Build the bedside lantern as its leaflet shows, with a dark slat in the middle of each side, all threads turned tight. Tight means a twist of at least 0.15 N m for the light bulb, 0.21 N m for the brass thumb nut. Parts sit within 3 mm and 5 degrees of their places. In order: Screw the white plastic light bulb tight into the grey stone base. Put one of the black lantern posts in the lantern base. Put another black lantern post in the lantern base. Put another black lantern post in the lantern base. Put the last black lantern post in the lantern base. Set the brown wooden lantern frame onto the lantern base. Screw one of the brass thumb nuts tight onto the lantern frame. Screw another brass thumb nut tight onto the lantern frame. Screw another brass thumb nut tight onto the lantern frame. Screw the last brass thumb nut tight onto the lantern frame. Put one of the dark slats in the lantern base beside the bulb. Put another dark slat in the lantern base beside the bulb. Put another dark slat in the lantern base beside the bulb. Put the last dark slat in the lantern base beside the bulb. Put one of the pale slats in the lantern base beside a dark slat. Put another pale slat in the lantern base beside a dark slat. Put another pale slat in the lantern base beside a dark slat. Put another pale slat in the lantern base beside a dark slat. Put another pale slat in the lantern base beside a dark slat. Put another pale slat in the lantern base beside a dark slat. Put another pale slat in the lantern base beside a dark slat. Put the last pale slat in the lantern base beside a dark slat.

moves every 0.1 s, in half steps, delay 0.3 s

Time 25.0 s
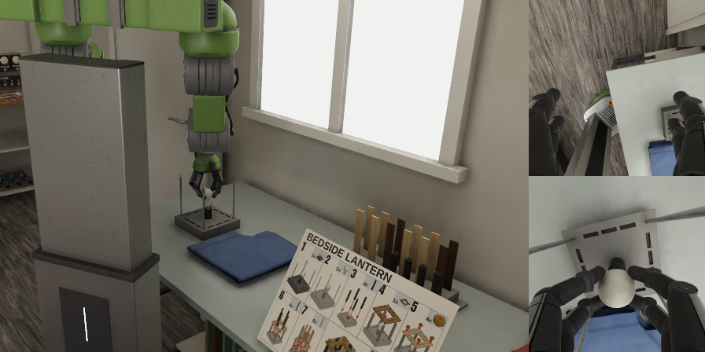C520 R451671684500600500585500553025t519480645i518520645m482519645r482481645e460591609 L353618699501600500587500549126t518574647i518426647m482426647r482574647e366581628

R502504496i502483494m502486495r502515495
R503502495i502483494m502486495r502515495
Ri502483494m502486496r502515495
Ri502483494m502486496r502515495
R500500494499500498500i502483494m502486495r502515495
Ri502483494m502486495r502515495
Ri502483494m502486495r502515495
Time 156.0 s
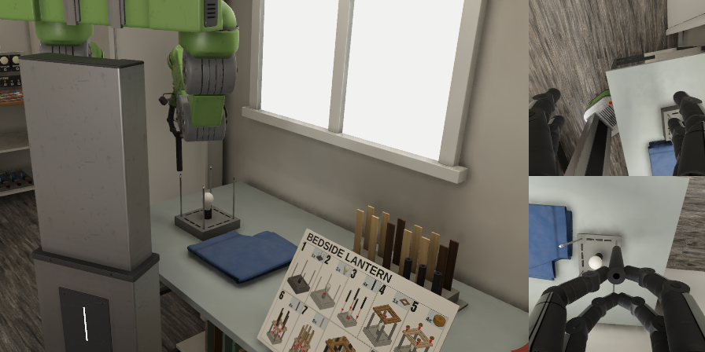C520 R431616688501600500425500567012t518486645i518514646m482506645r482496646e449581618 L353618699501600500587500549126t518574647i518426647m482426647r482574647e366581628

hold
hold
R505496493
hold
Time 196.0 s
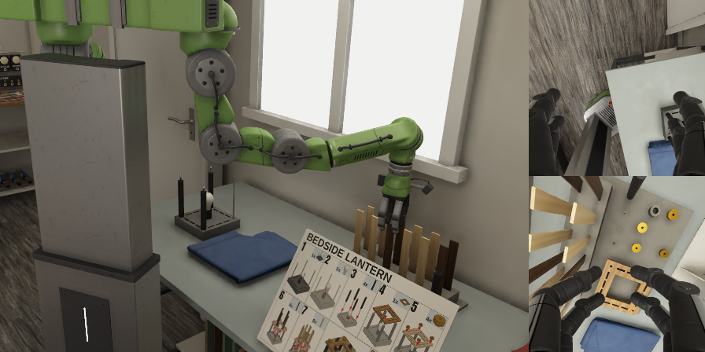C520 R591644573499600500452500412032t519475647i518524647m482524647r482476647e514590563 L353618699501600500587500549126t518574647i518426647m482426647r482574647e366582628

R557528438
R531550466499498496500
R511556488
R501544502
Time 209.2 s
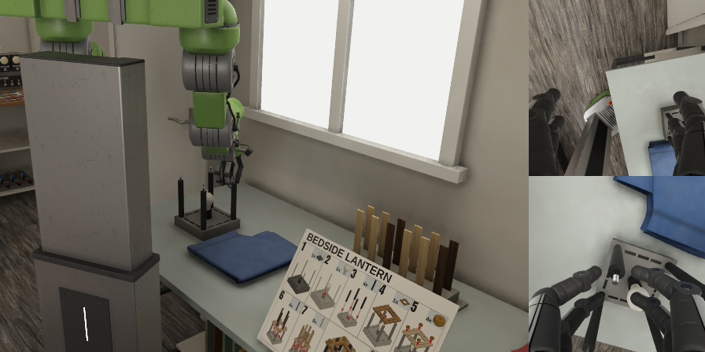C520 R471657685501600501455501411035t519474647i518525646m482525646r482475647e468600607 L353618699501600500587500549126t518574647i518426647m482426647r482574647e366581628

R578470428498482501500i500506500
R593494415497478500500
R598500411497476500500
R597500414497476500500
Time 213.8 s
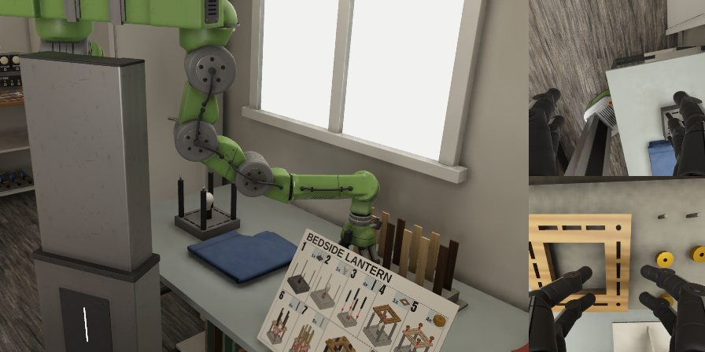C520 R567682576500600500564500423056t519464647i518536646m482536646r482465647e492606561 L353617699501600500587500549126t518574647i518426647m482426647r482574647e366582628

R499524498t500508500i500492500m500492500r500508500
R499506498t500512500i500488500m500488500r500512500
Rt500512500i500488500m500488500r500512500
Rt500511500i500489500m500489500r500511500
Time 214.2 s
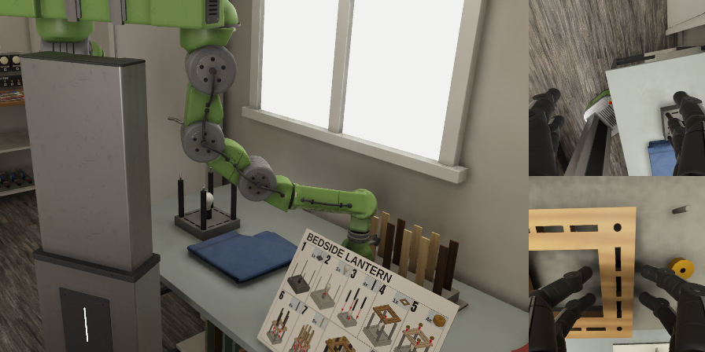C520 R567694576499600500562501422050t519467647i518533646m482533646r482467647e494609561 L354617699500600500587500549126t518574647i518426647m482426647r482574647e366582628

Rt500506498i500491497m500491497r500509497
R499500498t500515494i500478491m500477491r500522491
Rt500524489i500465483m500465483r500534483
hold
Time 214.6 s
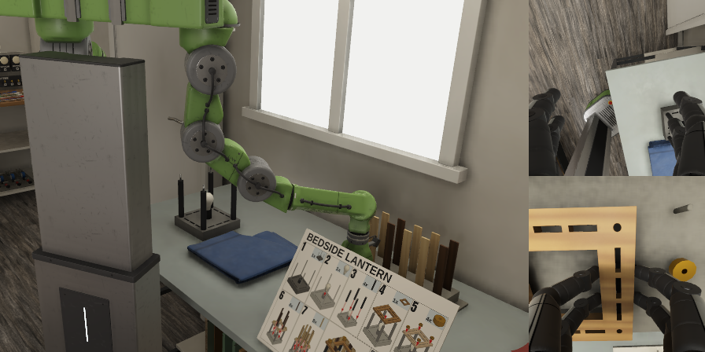C520 R567694576500600500562500422035t519475648i518526647m482526647r482475647e494609561 L353617699501600500587500549126t518574647i518426647m482426647r482574647e366582628

hold
R499496498r500533485
R499494498
R499490498
R499472498
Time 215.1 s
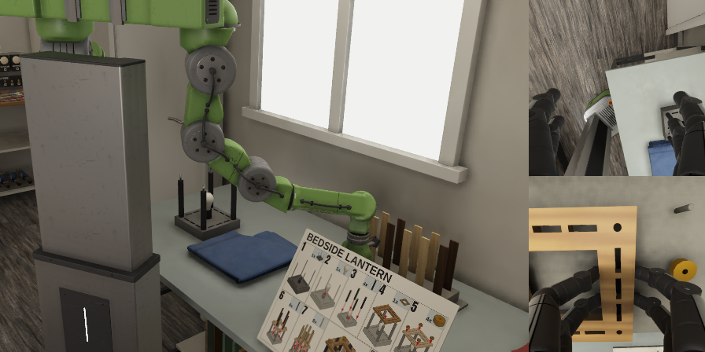C520 R567694575500600500562500422033t519476646i518525646m482525646r482476646e494609561 L354617699500600500587500549126t518574647i518426647m482426647r482574647e366582628

R499446498
R499412498
R499386498
R499374498
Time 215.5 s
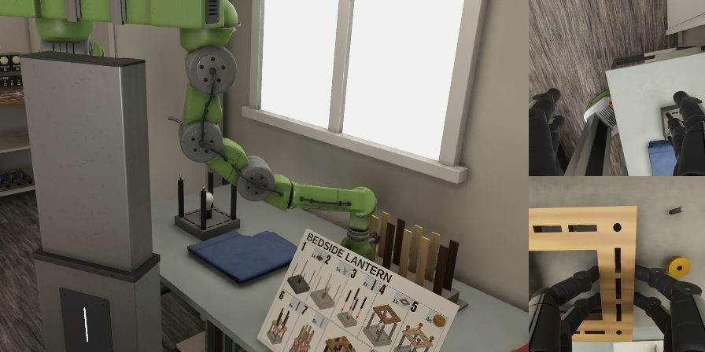C520 R567690575500600500562500422033t519476646i518525646m482525646r482476646e493609561 L354617699500600500587500549126t518574647i518426647m482426647r482574647e366582628

R499368498
R500368500
R498372507
R488402542
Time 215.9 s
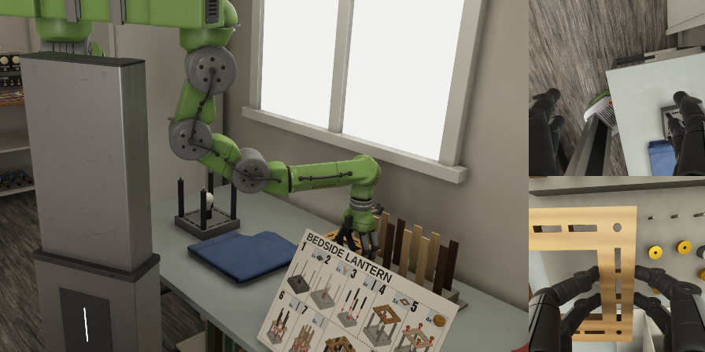C520 R566662575501600500562500422033t519476646i518525646m482525646r482476646e490601560 L353617699500600500587500549126t518574647i518426647m482426647r482574647e366582628

R477436583
R467470610500498503500
R462490619
R452498620501498502500
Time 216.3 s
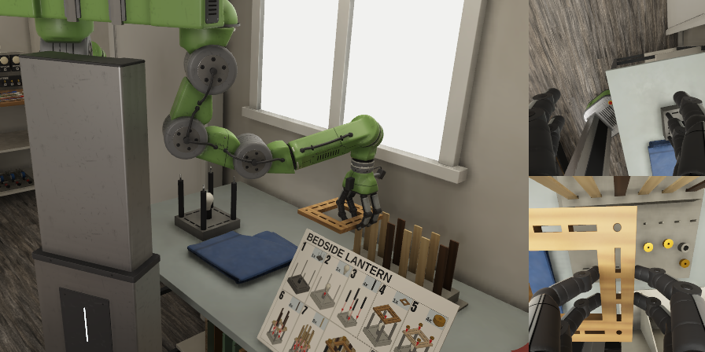C520 R565643582501600500562500422033t519476646i518525646m482525646r482476646e491594561 L354617699500600500587500549126t518574647i518426647m482426647r482574647e366582628

R441500616501496502500
R431500610
R423498603503498500500
R413498595503498500500
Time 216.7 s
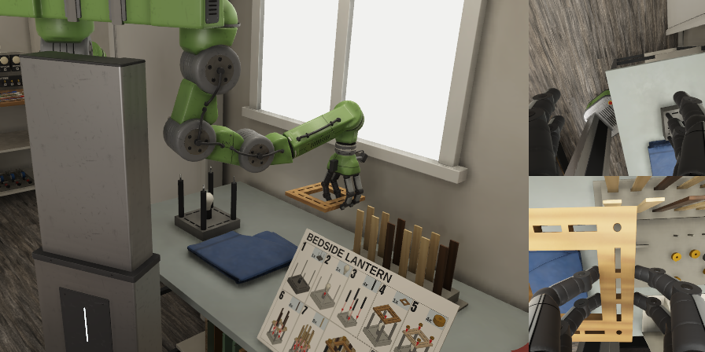C520 R556640608500600499563499423033t519476646i518525646m482524646r482476646e491593569 L354617699500600500587500549126t518574647i518426647m482426647r482574647e366582628

R406500591
R402500582501498502500
R396498576
R390500568503498500500
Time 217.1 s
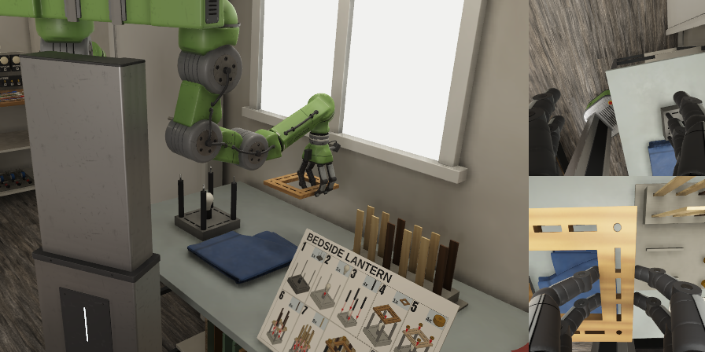C520 R539641630500600499565499424033t519476646i518525646m482524646r482476646e487594575 L353617699500600500587500549126t518574647i518426647m482426647r482574647e366582628

R386500564504496502500
R384498558
R384498555501498502500
R382500553501498502500
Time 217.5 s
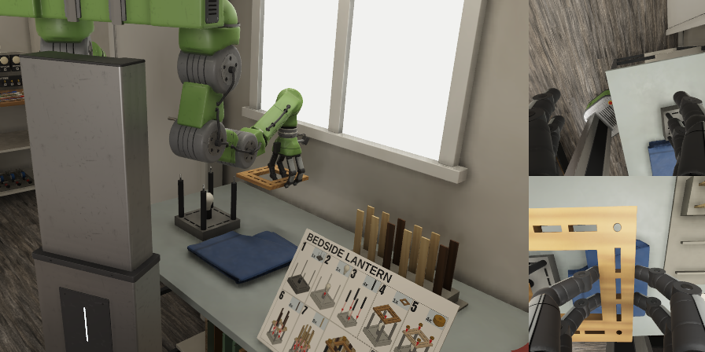C520 R513641649501600500566499425033t519476646i518525646m482524646r482476646e479596581 L353617699500600500587500549126t518574647i518426647m482426647r482574647e366582628

R381500552
R383498551503498503500
R386500548
R400506541501498502500
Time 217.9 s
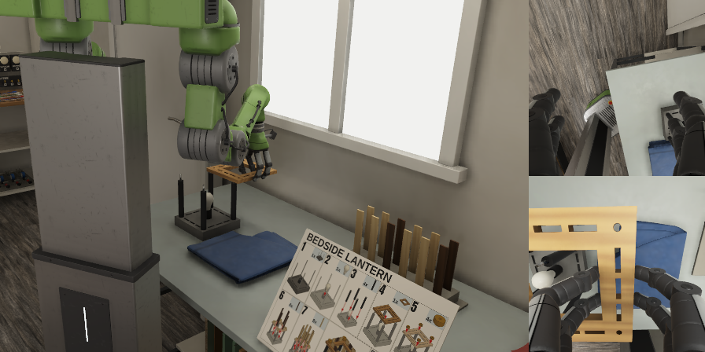C520 R490641660501600499567499426033t519476646i518525646m482524646r482476646e474596586 L353617699500600500587500549126t518574647i518426647m482426647r482574647e366582628

R421512531
R456522516
R485530505
R502520499
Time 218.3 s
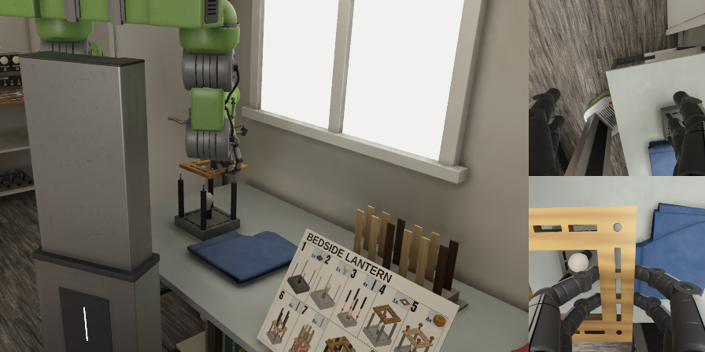C520 R465643671501600499568499427033t519476646i518525646m482524646r482476646e466596595 L353618699501600500587500549126t518574647i518426647m482426647r482574647e366582628

R505504496
hold
hold
hold
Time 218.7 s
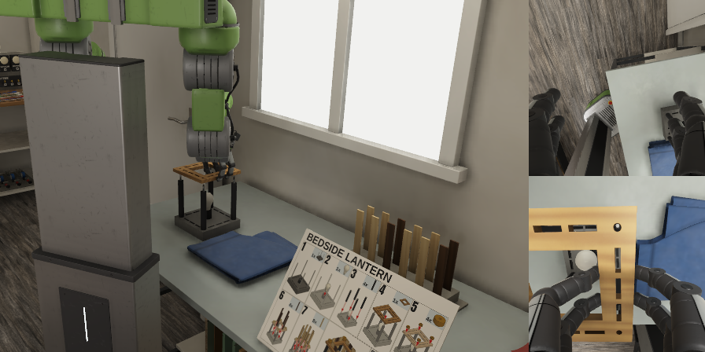C520 R463647672501600500568499427033t519476646i518525646m482524646r482476646e465598596 L353617699501600500587500549126t518574647i518426647m482426647r482574647e366581628

hold
R503498497501500502500
hold
hold
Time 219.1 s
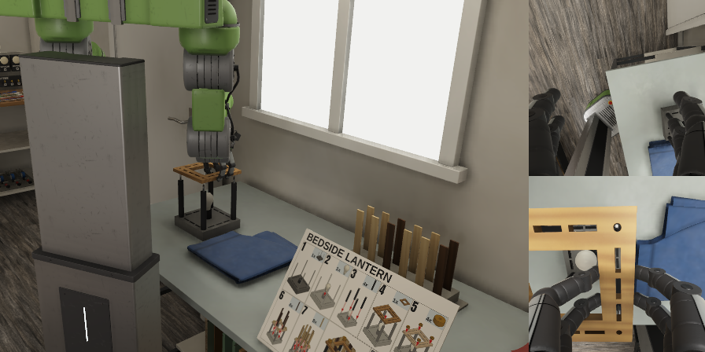C520 R463647672501600500568500427033t519476646i518525646m482524646r482476646e465598596 L353617699501600500587500549126t518574647i518426647m482426647r482574647e366582628

hold
hold
hold
R500502497501498502500
R500506497503498503500
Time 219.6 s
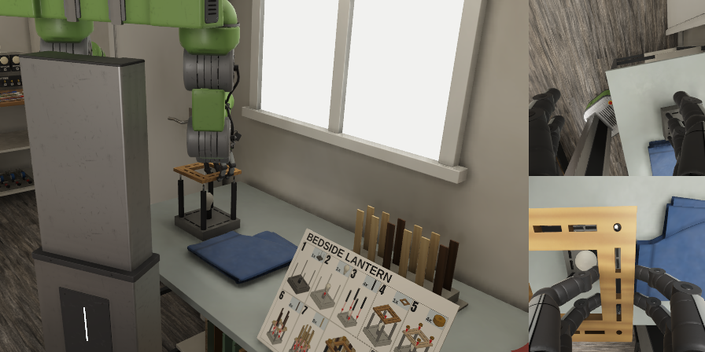C520 R463647672500600500568500427033t519476646i518525646m482524646r482476646e465599595 L353617699501600500587500549126t518574647i518426647m482426647r482574647e366582628

R500510497
R500510497504500502500
R500508497
R502508496
R502508496
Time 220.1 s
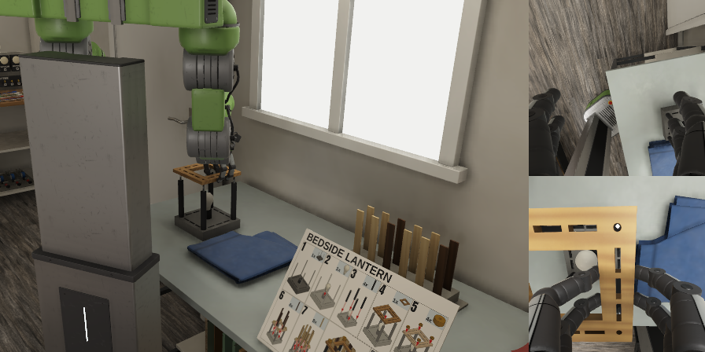C520 R463649672499600501569501428033t519476646i518525646m482524646r482476646e465600594 L353617699501600500587500549126t518574647i518426647m482426647r482574647e366582628

R502510496
R500510497
R500510497
R500508497
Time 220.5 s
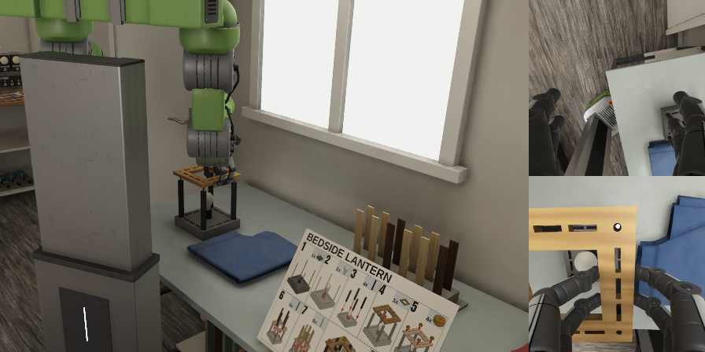C520 R463651672499600502569502428033t519476646i518525646m482524646r482476646e466601594 L353617699501600500587500549126t518574647i518426647m482426647r482574647e366582628

R500508497
R502512496
R502516496
R502498499t500524490i500468486m500468486
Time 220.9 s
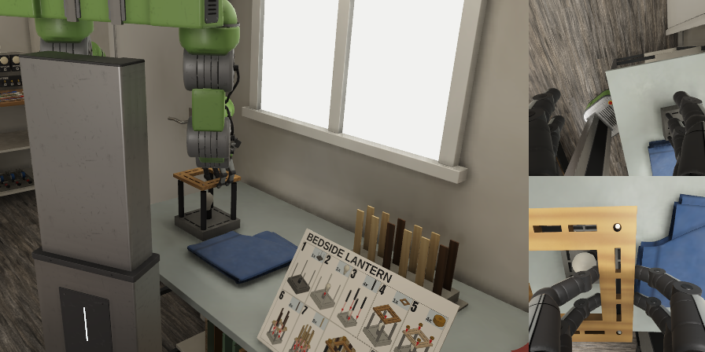C520 R463653672499600502569502428033t519476646i518525646m482524646r482476646e466602594 L353617699501600500587500549126t518574647i518426647m482426647r482574647e366581628

hold
hold
R500496497
hold
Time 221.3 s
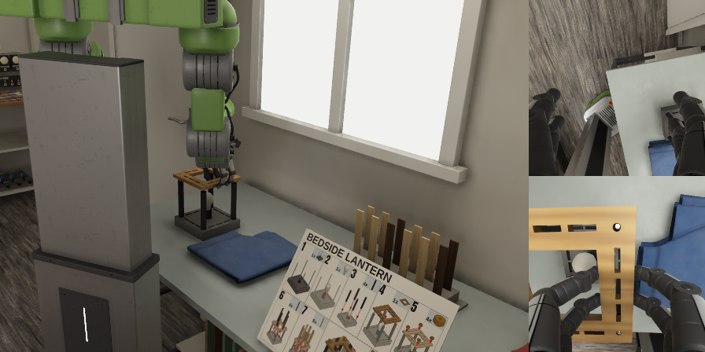C520 R463653672499600502569502428033t519476646i518524646m482524645r482476646e466602594 L353617699501600500587500549126t518574647i518426647m482426647r482574647e366582628

hold
R500498497
R500504497
R502508499
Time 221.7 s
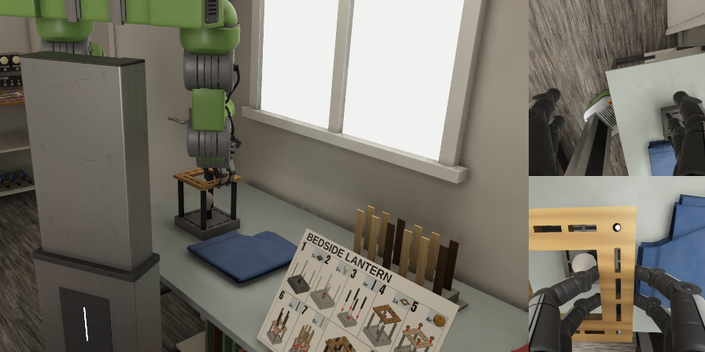C520 R463654672499600502569502428033t519476646i518524646m482524646r482476646e466602594 L353618699501600500587500549126t518574647i518426647m482426647r482574647e366582628

R502508499
R502508499
R500508497
R500506497
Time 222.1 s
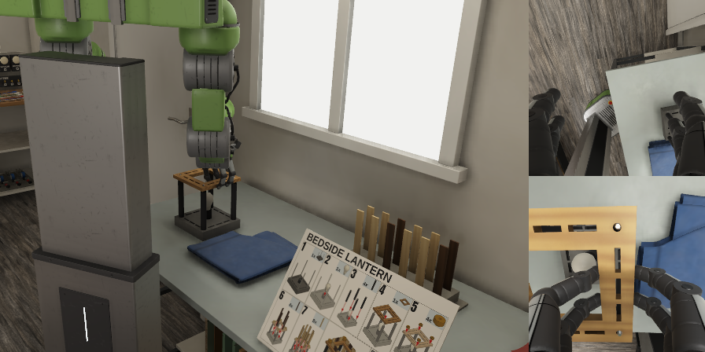C520 R463655672499600502569502428033t519476646i518525646m482524646r482476646e466602594 L353617699501600500587500549126t518574647i518426647m482426647r482574647e366582628

hold
hold
R500498497
hold
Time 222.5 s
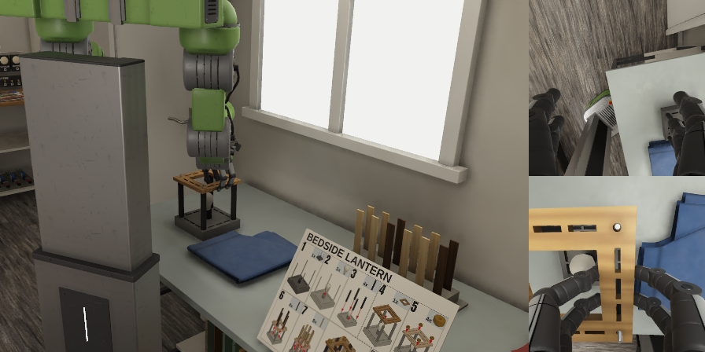C520 R463656672499600502569502428033t519476646i518524646m482524646r482476646e466603594 L353617699501600500587500549126t518574647i518426647m482426647r482574647e366581628

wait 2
Rt500515494i500480493m500480493r500521492
Rt500503499i500496499m500496499r500504499
Rt500499500i500501500m500501500r500499500
Rt500499500i500501500m500501500r500499500
Rt500498500i500501500m500501500r500499500
Rt500498500i500501500m500501500r500498500
Rt500493500i500506500m500506500r500493500
Rt500494500i500507500m500507500
Ri500505500m500505500
Ri500502501m500502501r500498500
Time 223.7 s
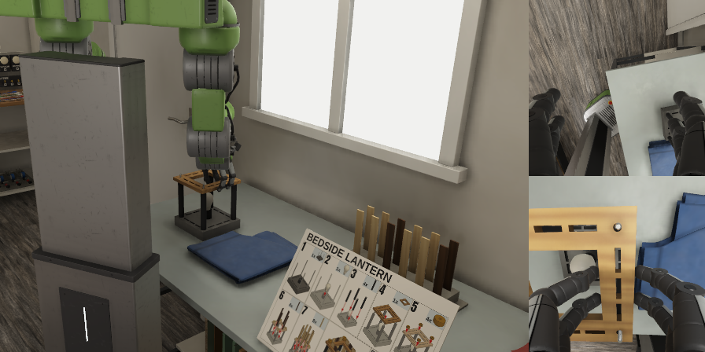C520 R463656672499600502569503428039t519473646i518528646m482527646r482473646e466603594 L353617699501600500587500549126t518574647i518426647m482426647r482574647e366582628

R503496497t500498500i500502501m500502501r500498500
R502486499r500498500
R502470499t500504500i500496500m500496500r500504500
R503454497i500495500m500495500
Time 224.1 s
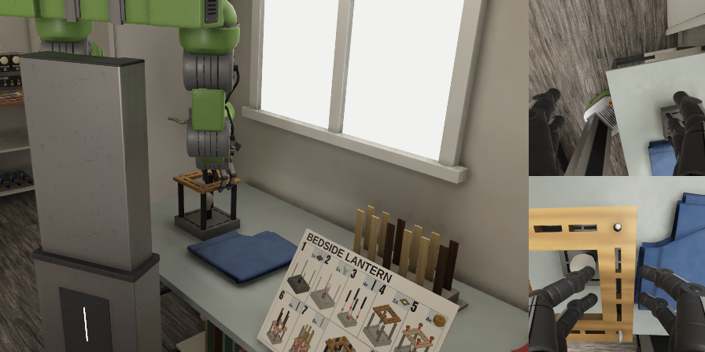C520 R463656672499600502569503428051t519467646i518533646m482533646r482467646e466603594 L353617699501600500587500549126t518574647i518426647m482426647r482574647e366582628

R518446490t500508500i500491500m500491500r500509500
R552448474499504498500t500511500i500488500m500488500r500511500
R588460459499508498500t500505499i500492498m500492498r500508499 L502496496
R610480450498508501500t500501500i500499500m500499500r500501500
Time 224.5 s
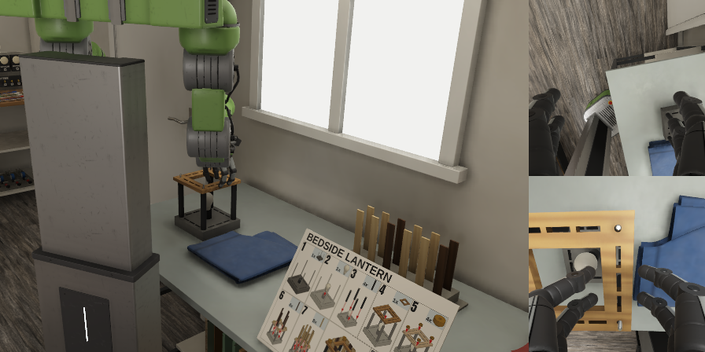C520 R463649672499600503569503428045t519470646i518531647m482531647r482470646e466600594 L353618699501600500587500549126t518574647i518426647m482426647r482574647e366581628

R621494444498510501500t500503500i500497500m500497500r500503500
R621500441499510498500t500508498i500489497m500489497r500511497
R620500440499510498500t500500501i500499500m500499500r500500501
R618500438499510498500t500501500i500498500m500498500r500502500
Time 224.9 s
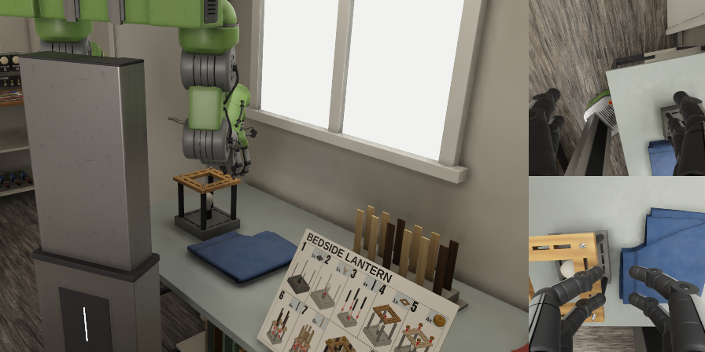C520 R479642665499600503566503425030t519477646i518522646m482522646r482478646e471598589 L353617699501600500587500549126t518574647i518426647m482426647r482574647e366581628

R617500434497510497500t500498501i500504502m500504502r500497502
R615500431497510497500
R613500426499510498500
R608502420499512498500
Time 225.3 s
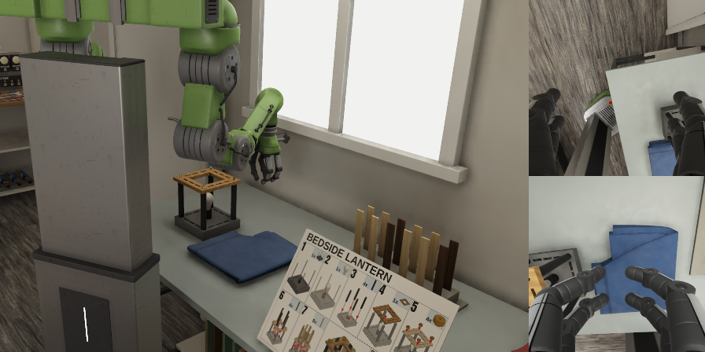C520 R505642652498600503560503420023t519479646i518519646m482518646r482481646e477598581 L353617699501600500587500549126t518574647i518426647m482426647r482574647e366581628

R603502414499512498500
R598500408499510498500
R591500403499510498500
R585500396499512498500
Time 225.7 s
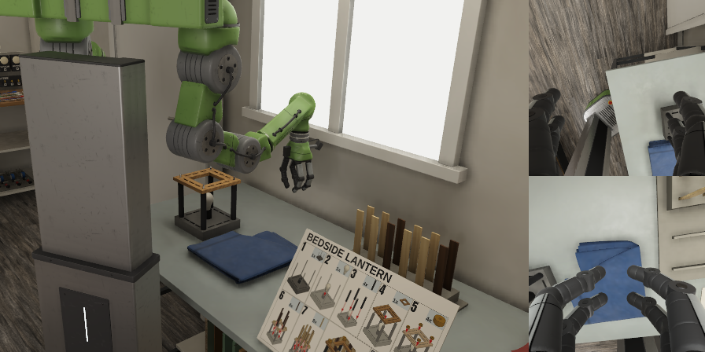C520 R529642637499600502553502415025t519480646i518520647m482520647r482480647e483597576 L353617699501600500587500549126t518574647i518426647m482426647r482574647e366581628

R578500391497512497500
R575500388496510498500
R574500389497510500500
R574500389499510498500
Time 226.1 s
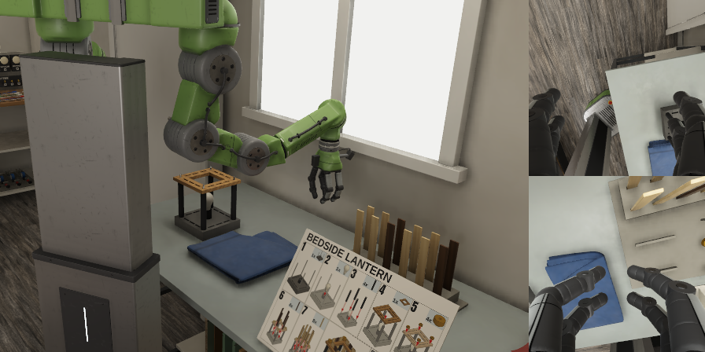C520 R549642616499600502546502411025t519480646i518520647m482520647r482480647e489596571 L353617699501600500587500549126t518574647i518426647m482426647r482574647e366581628

R574500389499510498500
R577500390499508498500
R577498390499508498500
R574500389499510498500
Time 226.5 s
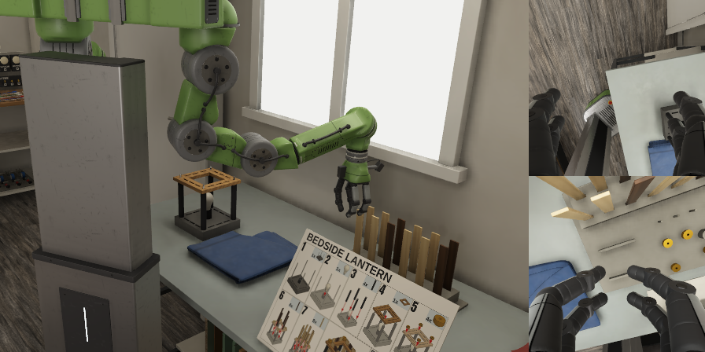C520 R567642589499600501538501408025t519480646i518520647m482520647r482480647e497594564 L353617699501600500587500549126t518574647i518426647m482426647r482574647e366581628

R572504393499508498500
R567516403499508498500
R553530423497506497500
R527550458
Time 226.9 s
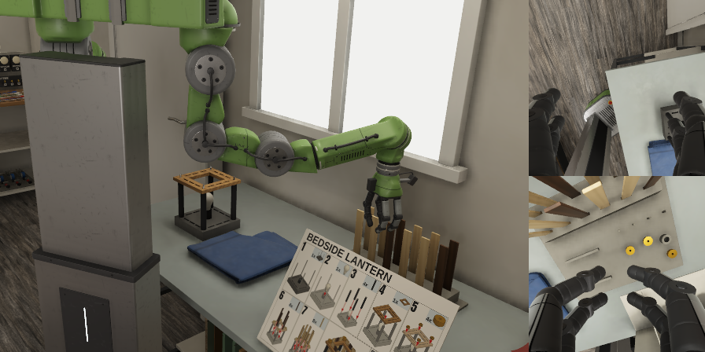C520 R584643565499600501532501405025t519480646i518520647m482520647r482480647e510590558 L354617699501600500587500549126t518574647i518426647m482426647r482574647e366581628

R508564485499502498500
R500568500
R498566501
R497568500
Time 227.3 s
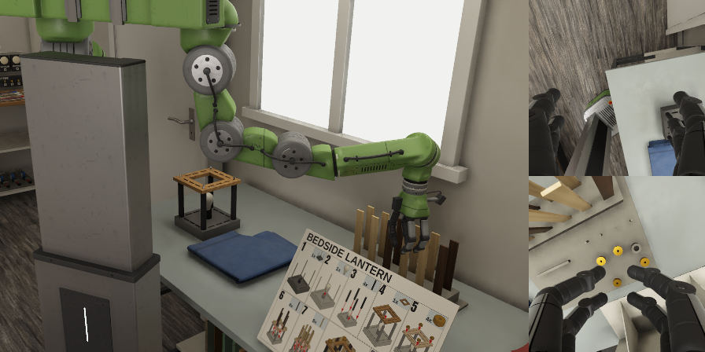C520 R593649552499600500529501404025t519480646i518520647m482520647r482480647e516590554 L354617699500600500587500549126t518574647i518426647m482426647r482574647e366581628

R497568500
R497566500
R500562500
R499554498
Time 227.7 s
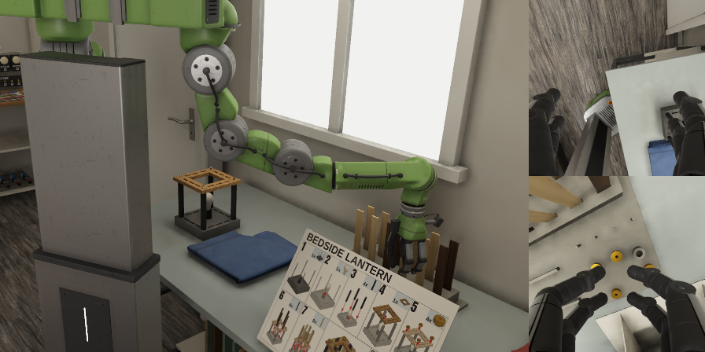C520 R593664552499600500528500404025t519480646i518520647m482520647r482480647e517595554 L354617699500600500587500549126t518574647i518426647m482426647r482574647e366581628

R497538500
R497518500
hold
hold
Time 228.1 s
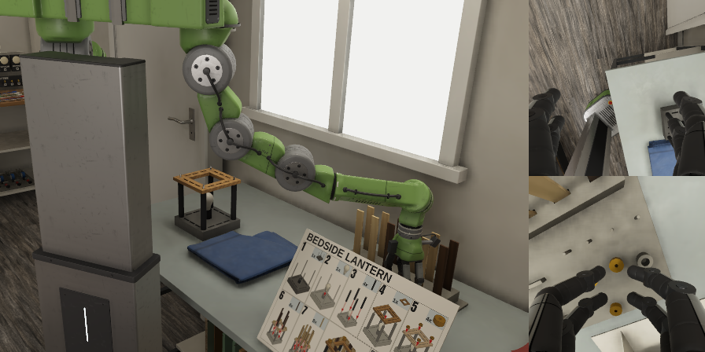C520 R593678552499600500528500404025t519480646i518520647m482520647r482480647e519598554 L354617699500600500587500549126t518574647i518426647m482426647r482574647e366581628

hold
hold
hold
R496498498
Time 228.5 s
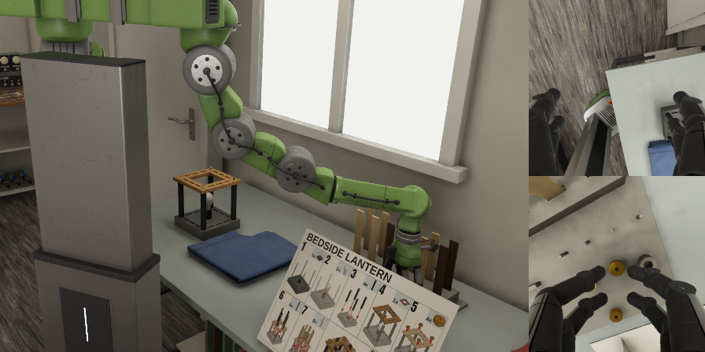C520 R593681552500600500528500404025t519480646i518520647m482520647r482480647e519599554 L354617699500600500587500549126t518574647i518426647m482426647r482574647e366581628

hold
R497498500
hold
hold
R499516498
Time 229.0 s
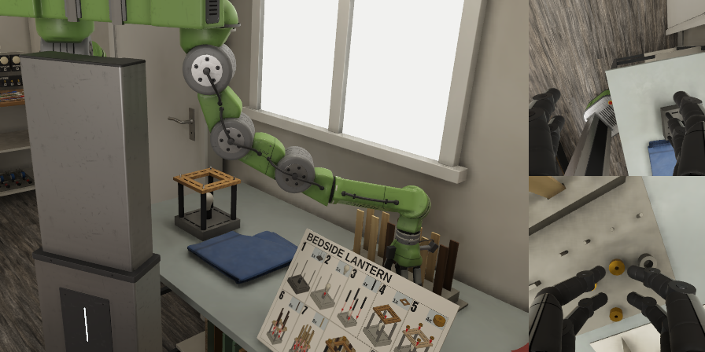C520 R593681552500600500528500404025t519480646i518520647m482520647r482480647e518599554 L354617699500600500587500549126t518574647i518426647m482426647r482574647e366581628

R499536498
R497548500
R499550498
R499546498
R499536498t500502500i500497500m500497500r500503500
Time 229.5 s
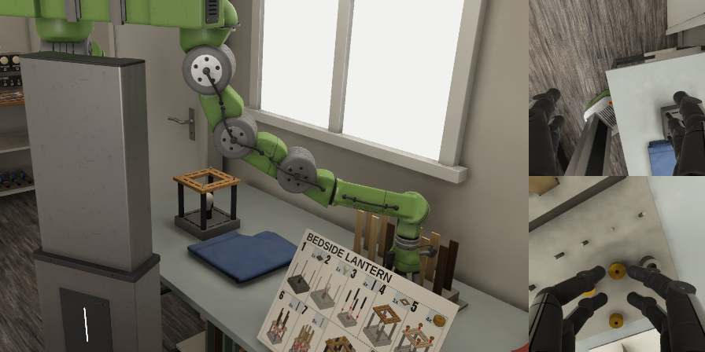C520 R593686552499600500528500404025t519480646i518520647m482520647r482480647e520599554 L354617699500600500587500549126t518574647i518426647m482426647r482574647e366581628

R497518500t500504500i500495500m500495500r500506500
R497504500t500504500i500495500m500495500
Rt500504500i500495500m500495500r500506500
Rt500504501i500495500m500495500r500506500
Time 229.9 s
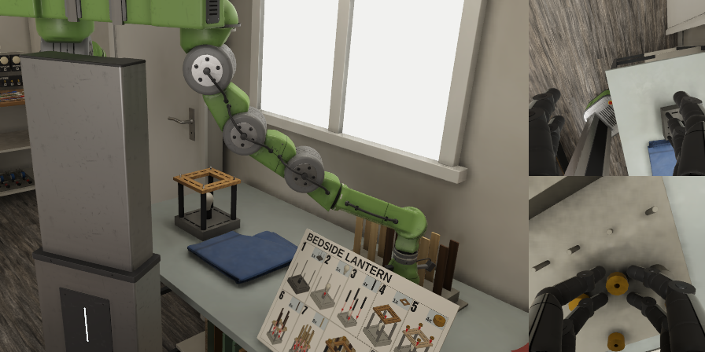C520 R593696552499600500528500404023t519481646i518519647m482519647r482481647e524599554 L354617699500600500587500549126t518574647i518426647m482426647r482574647e366581628

Rt500504501i500495500m500495500r500506500
Rt500505500i500495500m500495500r500506500
Rt500506500i500494500m500495500r500506500
Rt500506500i500494500m500495500
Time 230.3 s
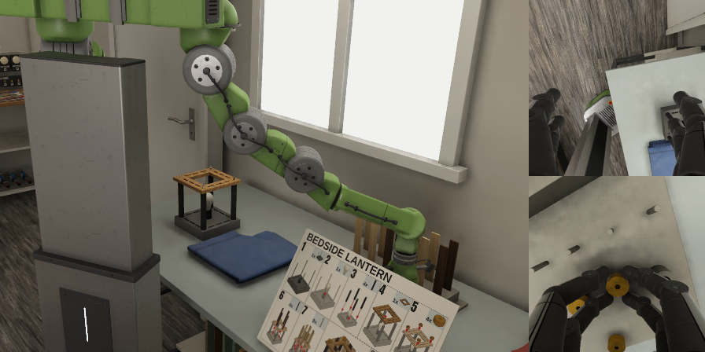C520 R593696552500600500528500404010t519487647i518512647m482512647r482489647e524599554 L354617699500600500587500549126t518574647i518426647m482426647r482574647e366581628

Rt500506500i500494500m500495500
R499494498t500502498i500496498m500496498r500506497
R499474498t500507497i500489495m500489496r500512495
R499444498t500511495i500484492m500484493r500516492
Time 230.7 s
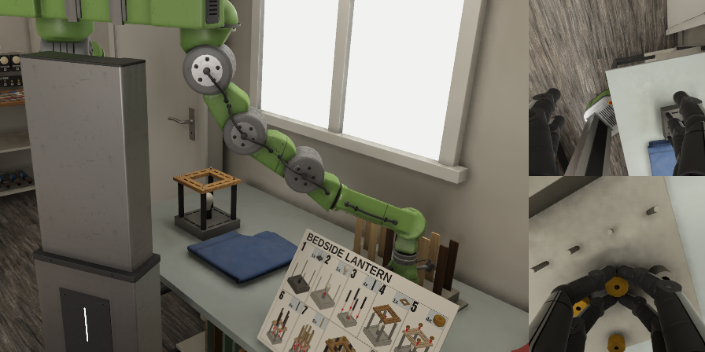C520 R593696552500600500528500404000t519493647i518508648m482508647r482493648e524599554 L354617699500600500587500549126t518574647i518426647m482426647r482574647e366581628

R497412500m500484493
R496386498r500514493
R496370498t499508496m500488494
R499366498
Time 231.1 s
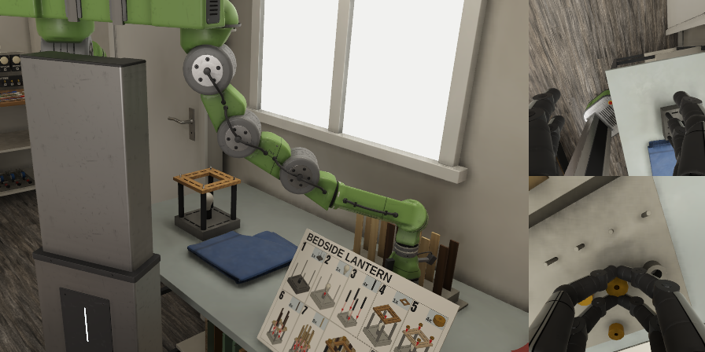C520 R593685552500600500528500404000t519496646i518505646m482503646r482497646e519600554 L354617699500600500587500549126t518574647i518426647m482426647r482574647e366581628

R498364501
R494372508500496503500
R469404540500486503500
R443442575500478503500
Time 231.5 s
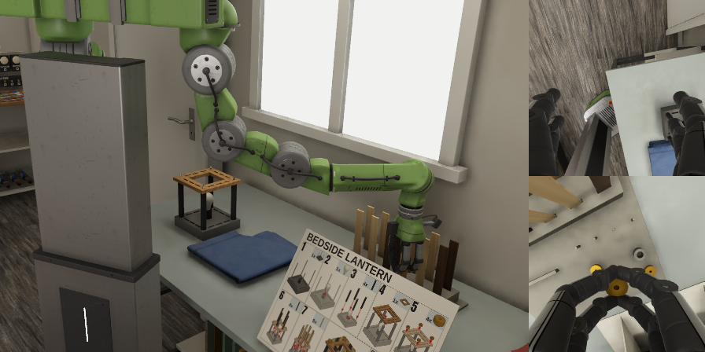C520 R593657552501600500528500404000t519497646i518504646m482503646r482497646e515594554 L354617699500600500587500549126t518574647i518426647m482426647r482574647e366581628

R425472596498472501500
R418488604500468500500
R418496607501466502500
R422498609501464504500
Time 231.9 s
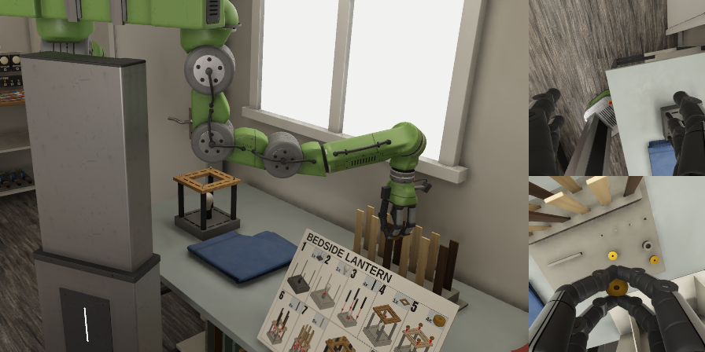C520 R583642566501600500542499409000t519497646i518504646m482503646r482497646e506592559 L354617699500600500587500549126t518574647i518426647m482426647r482574647e366581628

R426500611500464503500
R429502614501462502500
R430500615501460502500e471494528
R430500615501460502500e477484528
